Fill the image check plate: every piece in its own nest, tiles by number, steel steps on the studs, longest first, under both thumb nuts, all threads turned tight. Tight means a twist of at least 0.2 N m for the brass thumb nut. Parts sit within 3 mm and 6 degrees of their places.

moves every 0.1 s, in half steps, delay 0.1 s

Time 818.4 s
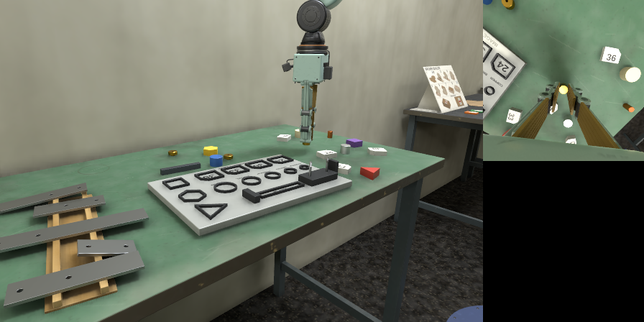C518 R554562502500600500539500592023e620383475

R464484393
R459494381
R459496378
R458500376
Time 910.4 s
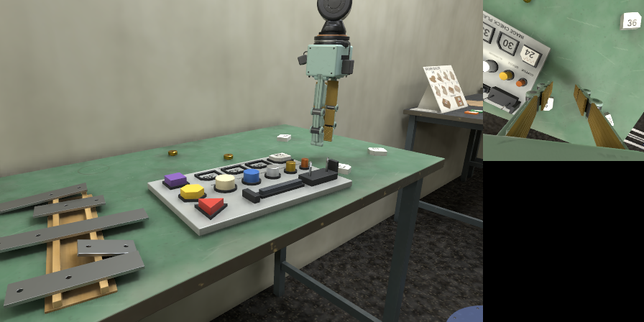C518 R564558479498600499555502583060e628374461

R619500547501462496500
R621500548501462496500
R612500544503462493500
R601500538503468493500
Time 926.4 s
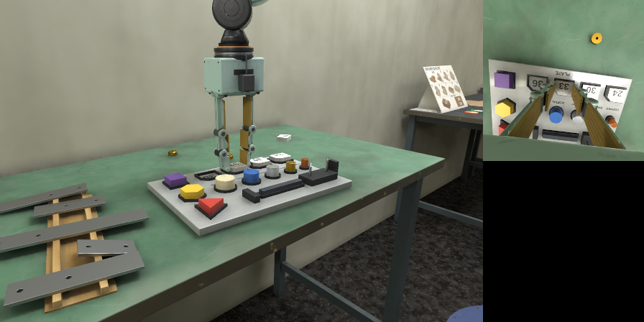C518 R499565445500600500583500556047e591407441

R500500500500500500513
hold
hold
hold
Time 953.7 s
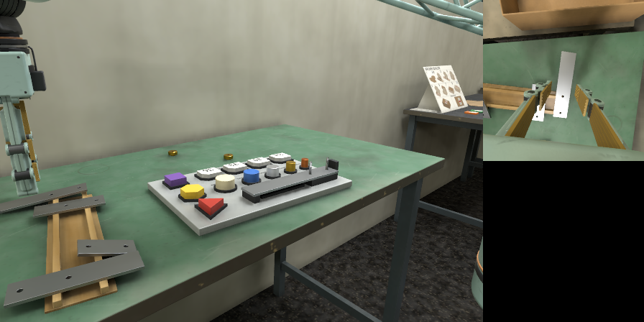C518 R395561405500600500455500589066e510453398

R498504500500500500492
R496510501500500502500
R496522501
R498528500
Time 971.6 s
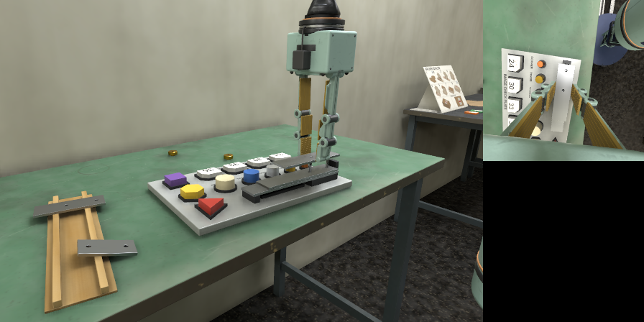C518 R543552426500600500556500417044e592362411

R502508500
R500508500
R500506500
R500504500
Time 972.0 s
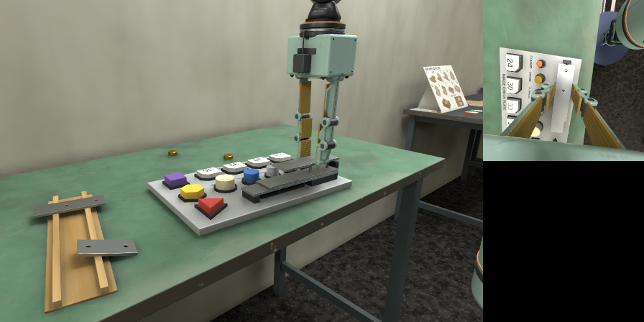C518 R543554426499600499556500417044e591362412

hold
hold
hold
R500502500
R500506500
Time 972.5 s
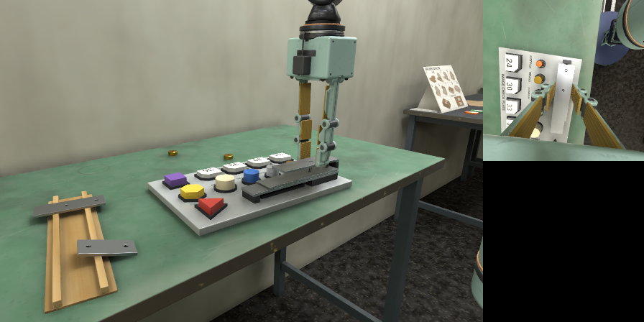C518 R543555426499600499556500417044e590363412

R500514500
R500518500
R500516500
R500512500
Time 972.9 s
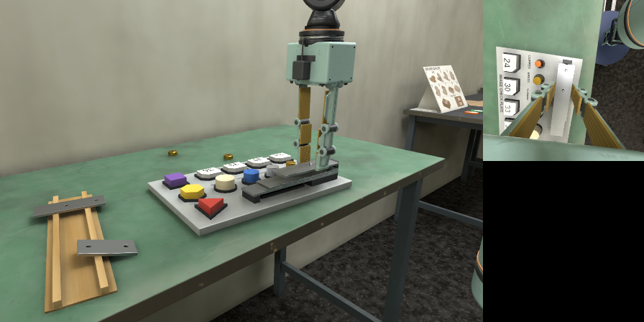C518 R543558426499600499556500417044e587365413

R500506500
R500504500
hold
hold
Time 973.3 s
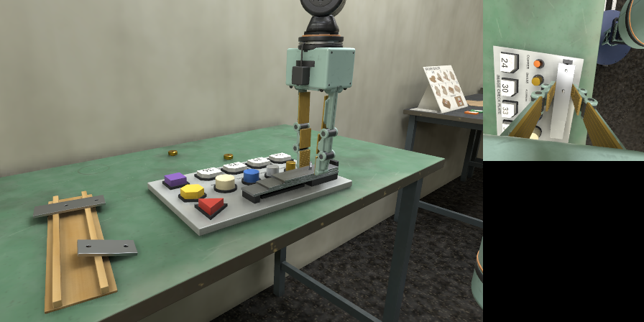C518 R543560426500600499556500417044e585366413

hold
R500500500500500500522
hold
hold
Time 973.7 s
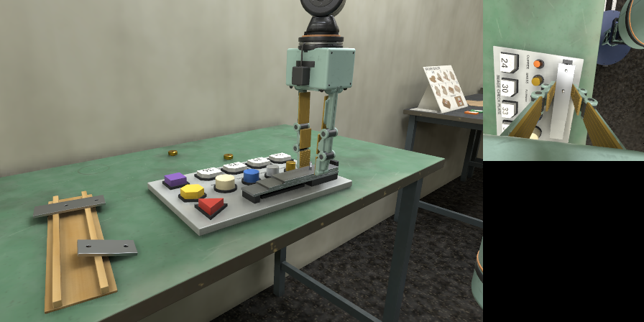C518 R543560426500600500556500417044e585366413

hold
hold
hold
hold
hold
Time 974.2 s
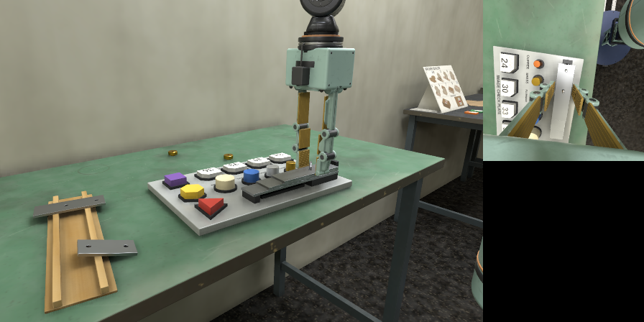C518 R543560426500600500556500417056e585366413

hold
hold
R500496500
R500486498500498500500
R489470496500492500500
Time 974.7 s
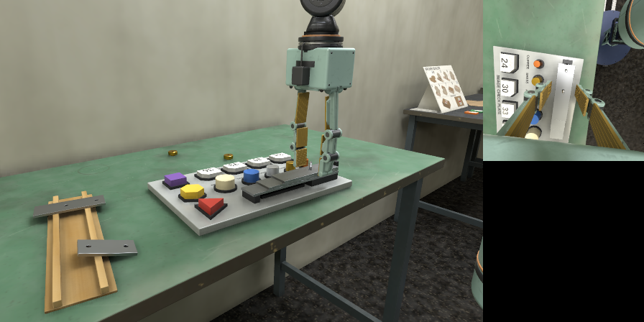C518 R543560426500600500556500417066e585366413

R472454493500482500500
R449452489500464500500
R425466481500448500500
R404484477500436500500
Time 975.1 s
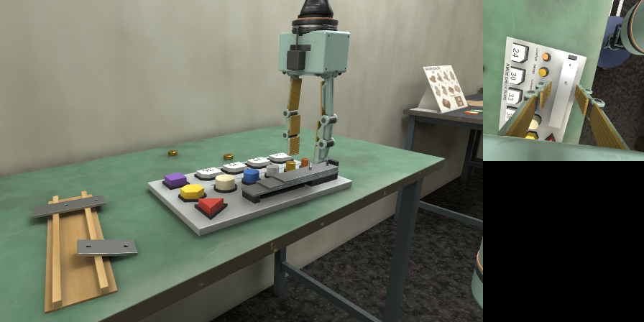C518 R537551425499600500568500426066e591362410

R394494475500428500500
R391498474498424500500
R387500474498424502500
R387500474498424502500
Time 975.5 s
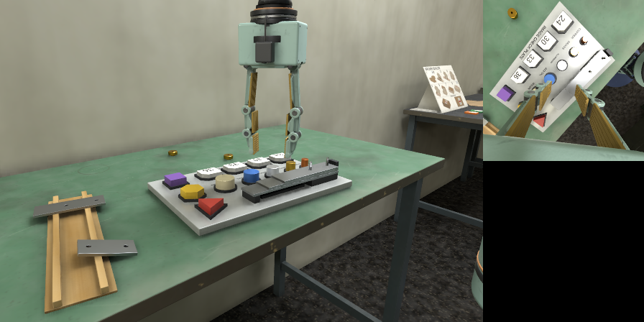C518 R516549420501600500595499470066e581367406

R387502472498422502500
R387502472499422504500
R387502472499424504500
R387502472497424505500
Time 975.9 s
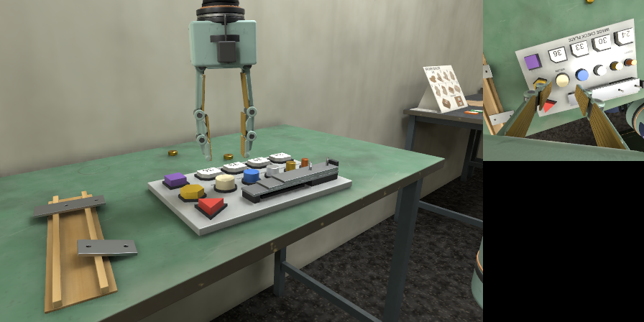C518 R492548414502600500596498527066e568376403

R387504472497424505500
R389502474499424506500
R387502474499422506500
R387502474499424504500
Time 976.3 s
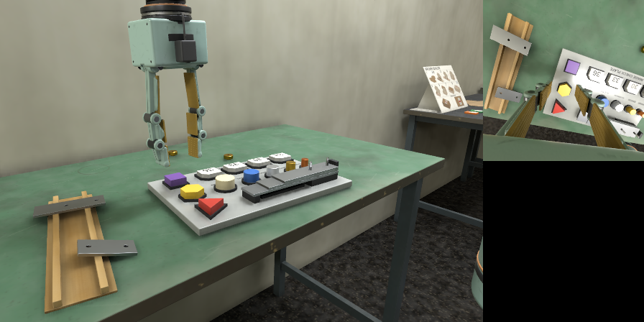C518 R468548408502600500566498575066e554386399

R387502474499424504500
R387502472497424507500
R387504472497424507500
R392506476499426506500
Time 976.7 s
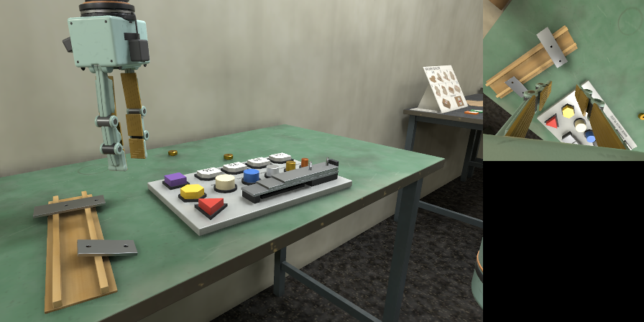C518 R444548402502600500515499599066e541399396

R400512476499432506500
R417526481499444506500
R442548486499462504500
R466554492499478504500
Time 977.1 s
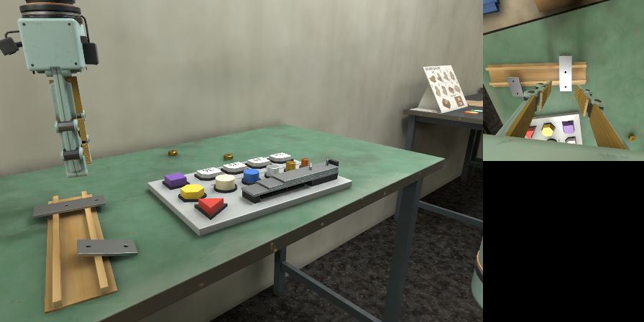C518 R423550398502600500465501594066e529416394

R483548497499490506500
R494532499499496506500
R498520500
hold
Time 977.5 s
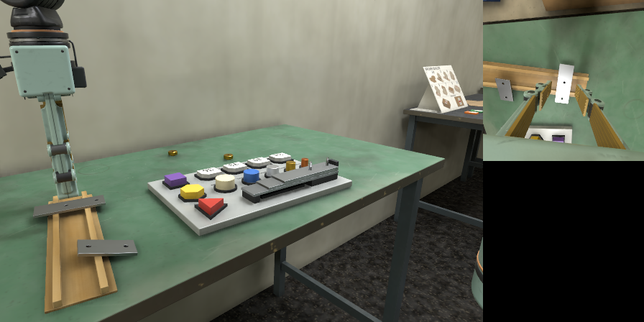C518 R419560396501600500454501589066e524423393

R500502502
hold
hold
hold
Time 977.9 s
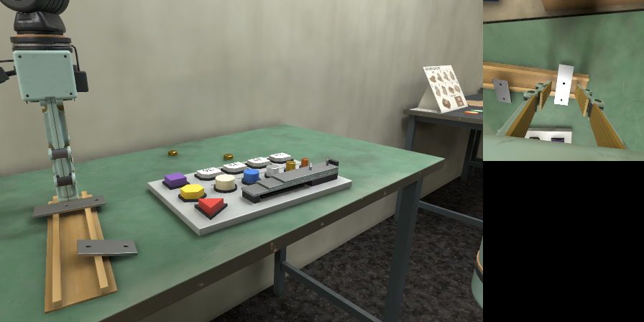C518 R418561396500600500454500589066e524423393

R500504500500500500492
R500510500
R500520500
R500526500
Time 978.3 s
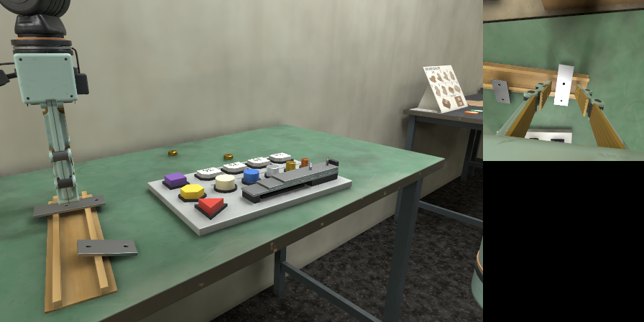C518 R418562396500600500455500589063e524423393

R500524500
R500518500
R500510500
R500506500
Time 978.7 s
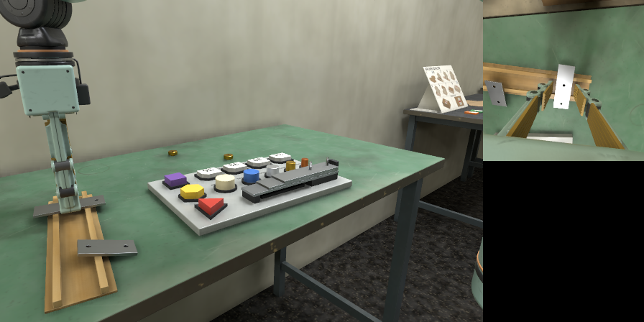C518 R419567396500600500455500589058e522426393

R500502500
hold
hold
R500500500500500500473
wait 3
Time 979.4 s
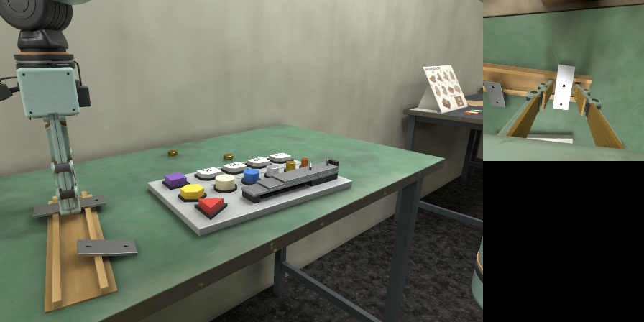C518 R418568396500600500455500589058e522426393

hold
hold
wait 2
R500496500
R500488502
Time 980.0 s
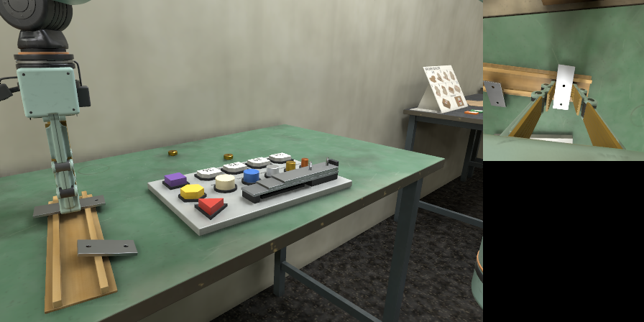C518 R419568396500600500455500589044e522426393

R511468502
R525444505
R551428513
R581426519500498498500
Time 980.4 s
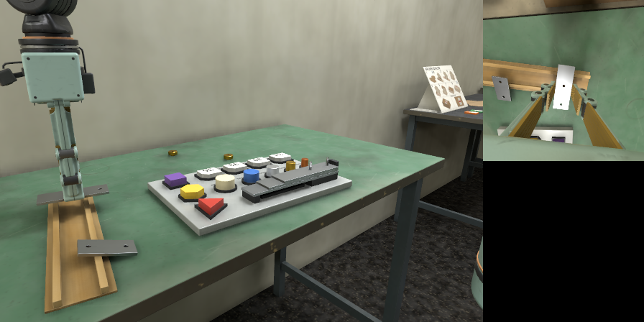C518 R422560397499600500454500589044e525421394

R602440524500496498500
R617460527
R624480530501496494500
R626492531
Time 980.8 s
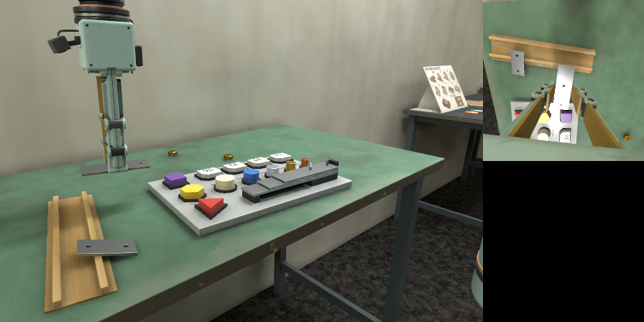C518 R445549403497600500453499588044e542399396

R628494531500496492500
R628498529
R628498531501496494500
R626498531501496494500
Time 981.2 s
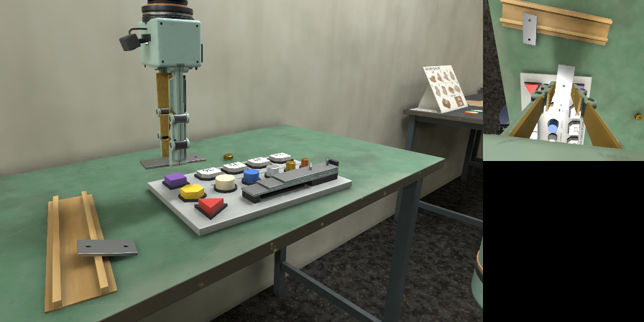C518 R472548409497600500450499587044e557384400

R628498531501496494500
R628500531501496494500
R628500529
R628498529501496494500
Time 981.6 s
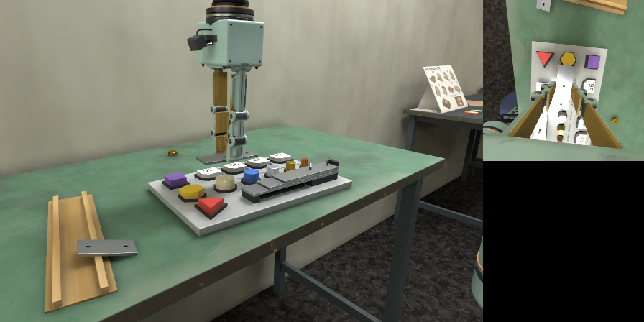C518 R499548416497600500448498585044e572372403

R628498531
R626500533501496494500
R620500530
R606500525501498494500
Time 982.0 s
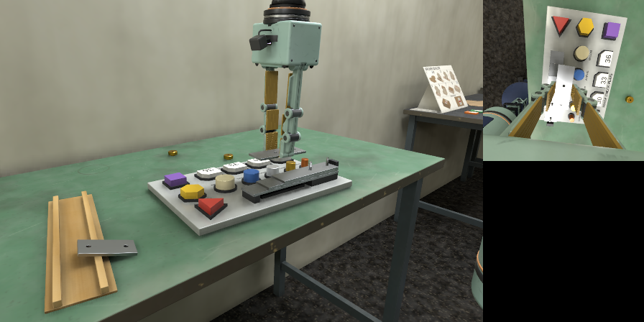C518 R526548422497600500445499584044e587364407

R585500519501498494500
R556504514501498494500
R530510509
R513518504
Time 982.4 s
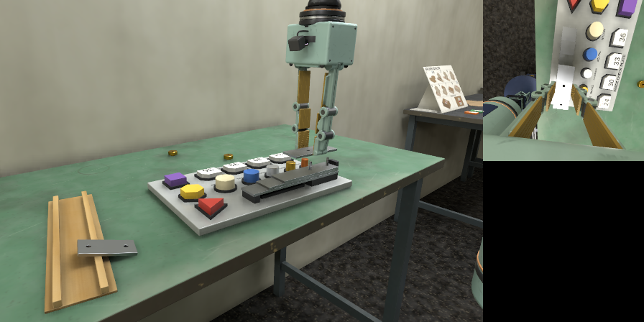C518 R542549426498600500445499583044e596360410

R504516501
R500510500
R500504500
hold
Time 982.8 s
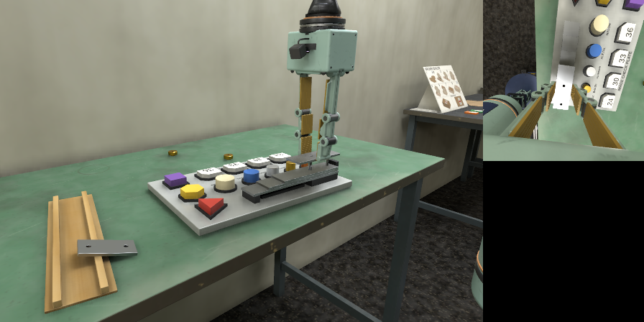C518 R543552426500600500444500583044e593361411

hold
hold
R498502500
R498504500502498498500
R498506500
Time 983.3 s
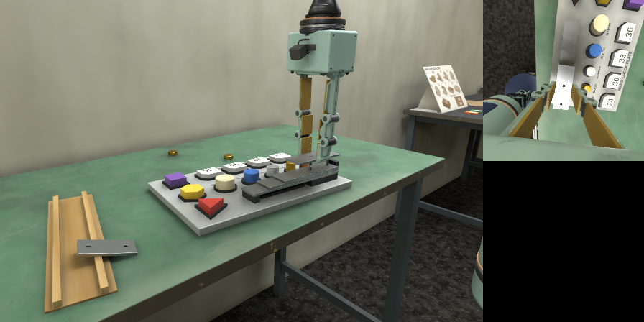C518 R543552426500600500444500583044e592362411

R500508498
R502508500
R500508500
R500504500
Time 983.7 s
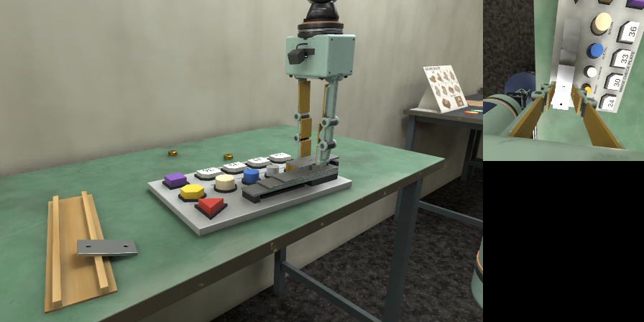C518 R543554426501600501444500583044e590363411

hold
hold
hold
hold
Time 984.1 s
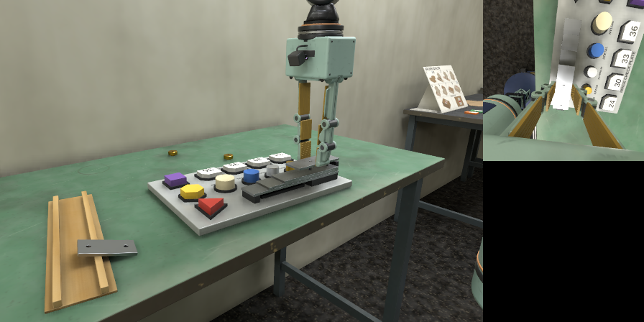C518 R543555426501600501444500583044e590363411

R500502500
R500506500
R500510500
R500512500
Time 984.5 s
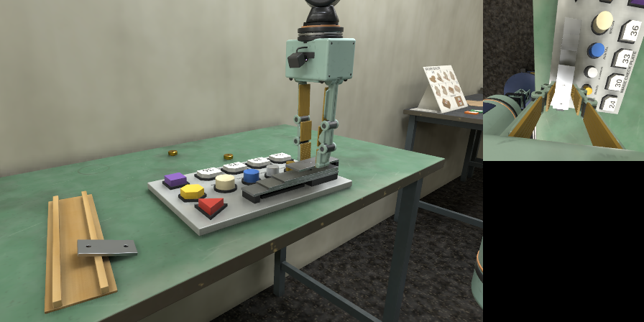C518 R543556426501600501444500583044e589363411

R500512500
R500510500
hold
R500502500
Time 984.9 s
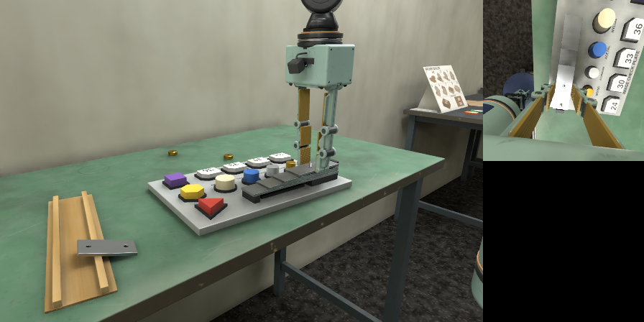C518 R543559426501600501444500583044e586365412

hold
hold
R500500500500500498522
hold
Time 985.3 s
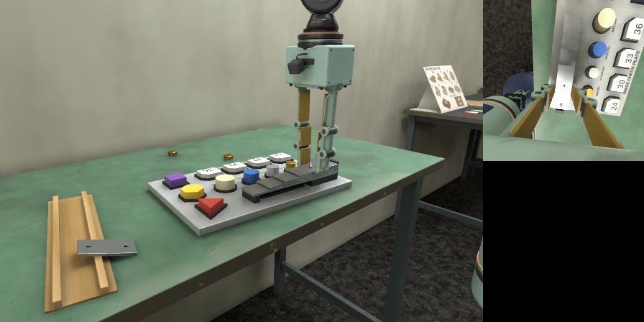C518 R543559426501600501444500583044e586365412

hold
hold
hold
hold
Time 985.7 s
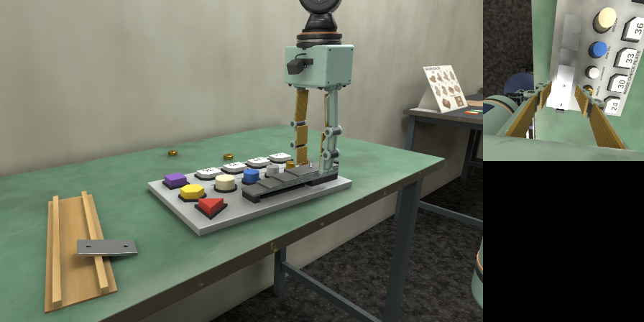C518 R543559426502600500444500583066e586365413

hold
R500492500
R497482496
R486470488500500502500
R470466479498502502500
R448474463496504503500
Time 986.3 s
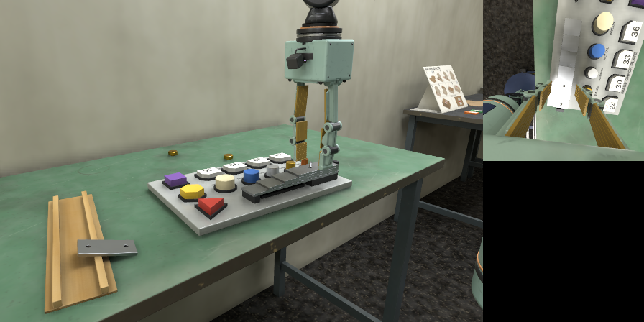C518 R542555425501600501444500583066e589363411

R425488447495504505500
R406498434495504505500
R401498429493504507500
R397500426494504509500
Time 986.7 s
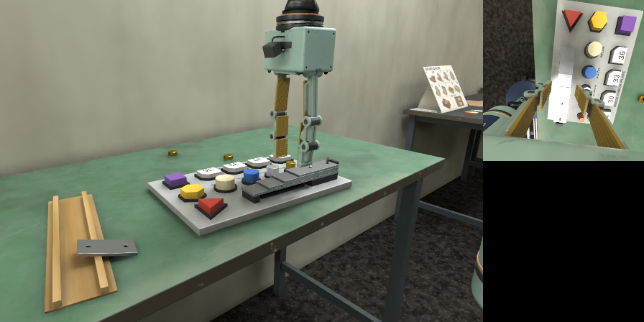C518 R527551415499600499446500584066e586364404

R394500424492504510500
R392502423492504510500
R392500425490504512500
R394500422490504512500
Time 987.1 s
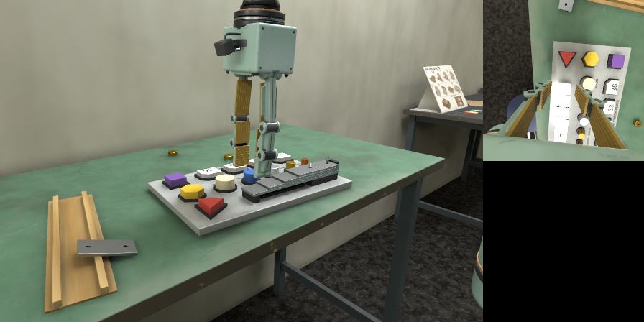C518 R505551399495600496449501586066e576369396

R394500424492504512500
R392502423492506512500
R394500424490506512500
R394500424490504512500
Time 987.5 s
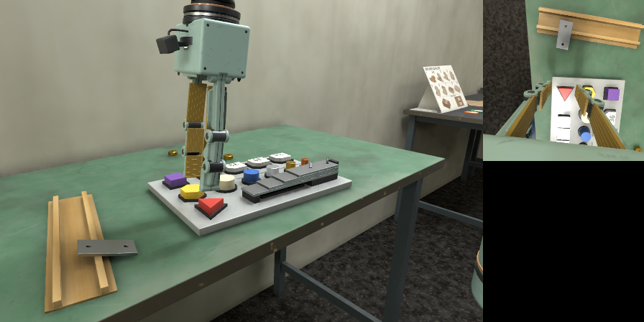C518 R482551383489599493452501588066e566376389

R396502424492504512500
R404504433492504514500
R418510442
R442526460494502509500
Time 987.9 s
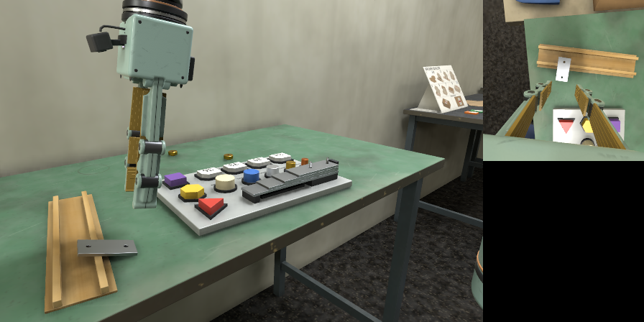C518 R460551367484598490455502589066e556384382

R462544472
R481548487
R491536496497500507500
R498522500
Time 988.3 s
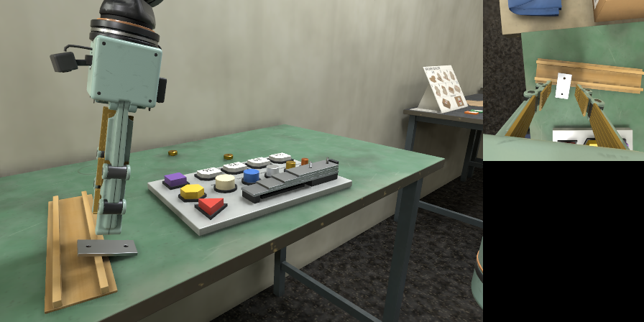C518 R451559361482598488456503590066e549391378

R500510502
hold
R500502500
hold
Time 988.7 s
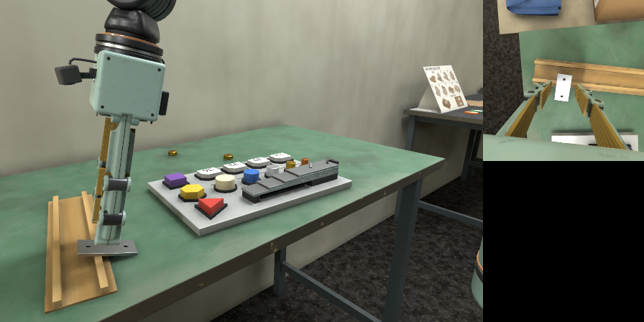C518 R451562361480597487456503590066e548393379

hold
hold
R502504500501502504492
R504510497502502510500
R504518497502502510500
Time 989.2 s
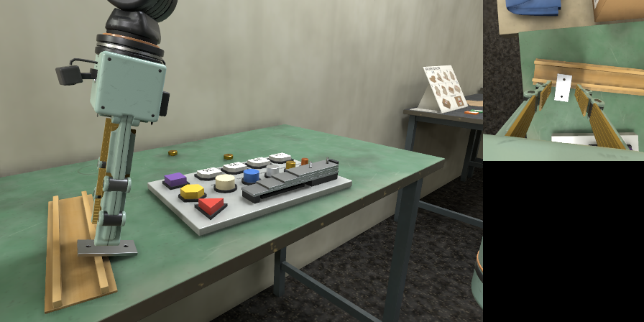C518 R451562361479597487457502590066e548392378

R502524500503502507500
R500522500
R502516500501500504500
R500510500
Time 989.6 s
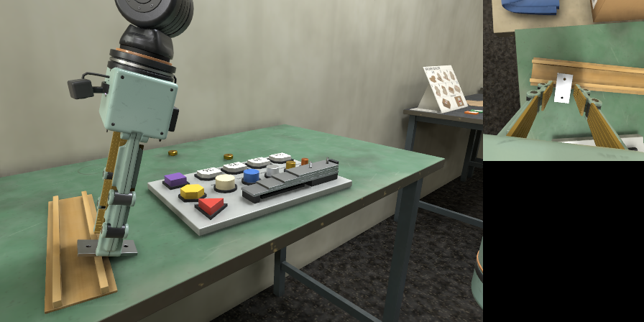C518 R452567360473596489458498591058e547393377

R500506500
hold
hold
hold
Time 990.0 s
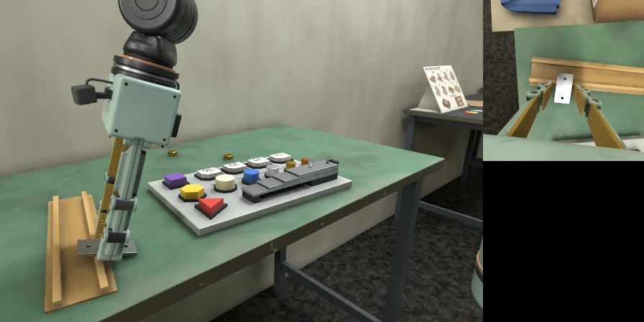C518 R452568360472595489457498590058e547394377

R500500500500500500473
hold
hold
hold
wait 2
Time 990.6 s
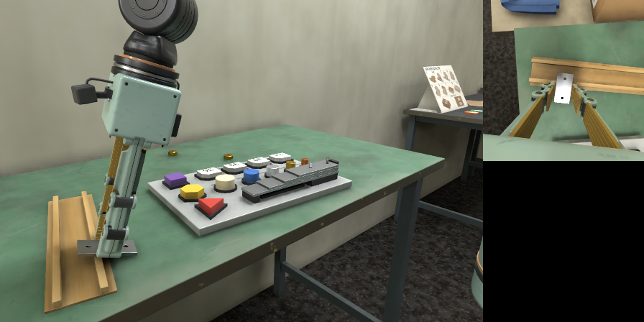C518 R452568360472595489457498590037e547393377

hold
hold
hold
R500494500
R502482502
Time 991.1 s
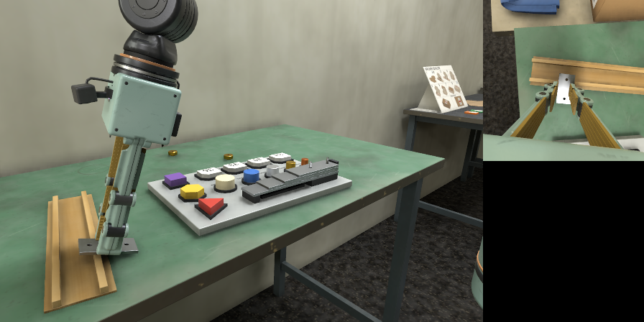C518 R452568360472595489457498590031e547393377

R516458511500498498500
R533436524501498496500
R557424542503498493500
R578430557502496491500
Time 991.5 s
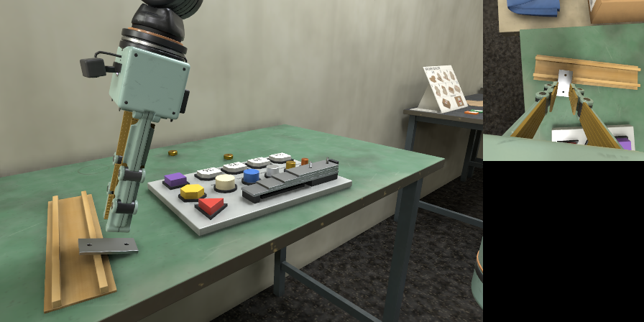C518 R457558364473596489457498590031e553387379

R594450568502496491500
R602472575504496489500
R606488576506496487500
R609496579506494487500
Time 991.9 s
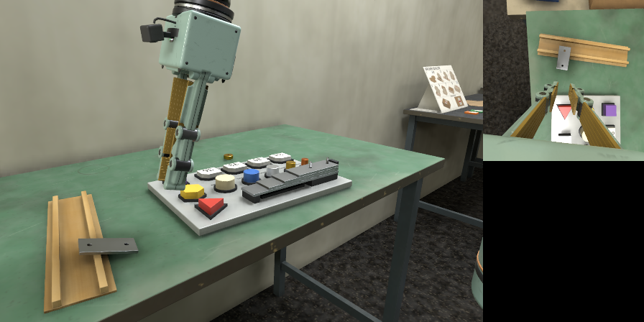C518 R477548379478597491454498589031e568375386

R612500579506494487500
R610500579506496487500
R608500577507496484500
R609502579507494484500
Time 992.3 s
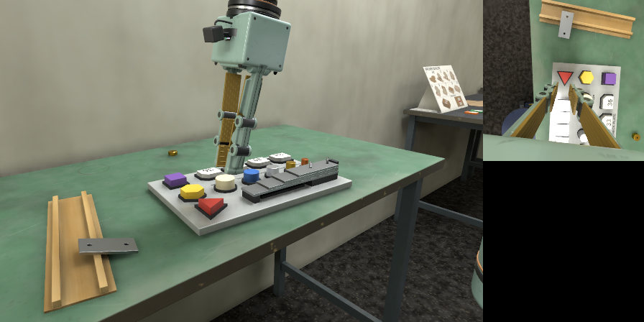C518 R500548395484598492451499587031e579367395

R609502579507494484500
R612502579507496484500
R610502577508496486500
R610502577508496486500
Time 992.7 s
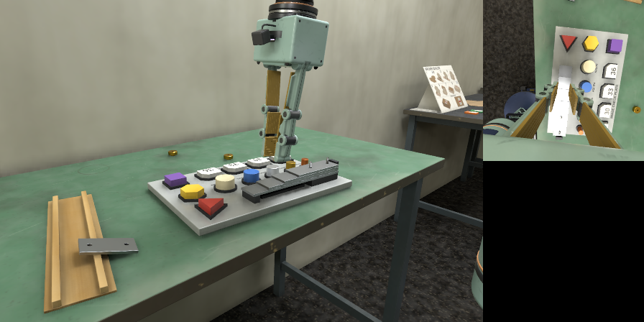C518 R523548412491599495447500585031e589363403

R601500571508496486500
R587502561508496486500
R561506545508496488500
R540510527
